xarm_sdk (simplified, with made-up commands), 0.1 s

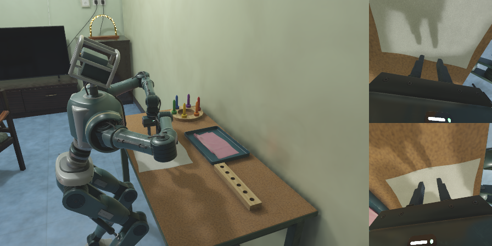R 311 -204 850, 0 0 -100, -100 5 0, 32. L 315 19 850, 0 0 -100, -100 5 0, 32. Base. Camera -61 -1359 1613, 34 84 -43, 93 -37 1
right.set_servo_cartesian([310.9, -204.2, 849.6, 179.9, 0.3, -93.1])
right.set_gripper_position(245)
left.set_servo_cartesian([315.0, 19.1, 849.5, 179.8, -0.1, -93.1])
left.set_gripper_position(251)
base.move(0.0, 0.0, 0.0)

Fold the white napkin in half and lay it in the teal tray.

right.set_servo_cartesian([310.9, -205.3, 845.1, 179.9, 0.3, -93.3])
left.set_servo_cartesian([315.7, 18.5, 845.5, 179.8, -0.1, -93.4])
base.move(-0.2, -0.1, 0.0)
